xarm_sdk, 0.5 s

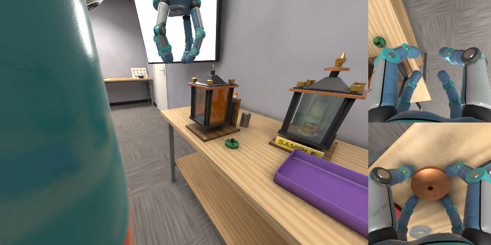R 407 -470 772, 0 0 -100, 100 5 0, 60, tips 0 -36 123, 37 0 123, 0 37 123, -37 0 123. L 272 330 1095, 0 1 -100, -90 -44 -1, 41, tips 0 27 123, 27 0 123, 0 -27 123, -27 0 123. Base. Head 57 24. Camera 126 78 1075, 49 77 -41, 84 -54 0
right.set_servo_cartesian([407.2, -469.7, 772.2, 179.7, 0.1, 92.6])
right.set_gripper_position(405)
right.move_thumb(0.0, -36.5, 123.3)
right.move_index(36.7, 0.0, 122.8)
right.move_middle(0.0, 37.1, 123.1)
right.move_ring(-36.9, 0.0, 123.0)
left.set_servo_cartesian([271.9, 329.6, 1095.2, -179.6, 0.7, -63.8])
left.set_gripper_position(273)
left.move_thumb(0.0, 26.7, 122.8)
left.move_index(27.2, 0.0, 123.0)
left.move_middle(0.0, -27.3, 123.1)
left.move_ring(-27.3, 0.0, 123.2)
base.move(0.0, 0.0, 0.0)
head.move(57.2, 24.2)

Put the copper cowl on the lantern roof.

right.set_servo_cartesian([406.6, -469.4, 769.8, 179.9, 0.1, 92.7])
right.set_gripper_position(241)
right.move_thumb(0.0, -25.8, 121.6)
right.move_index(24.2, 0.0, 121.0)
right.move_middle(0.0, 22.9, 121.2)
right.move_ring(-22.4, 0.0, 121.2)
left.set_servo_cartesian([272.3, 329.3, 1095.4, -179.6, 0.8, -63.8])
left.set_gripper_position(276)
left.move_thumb(0.0, 26.8, 122.8)
left.move_index(27.2, 0.0, 123.2)
left.move_middle(0.0, -27.7, 123.5)
left.move_ring(-26.9, 0.0, 123.2)
base.move(-0.2, 0.0, 0.0)
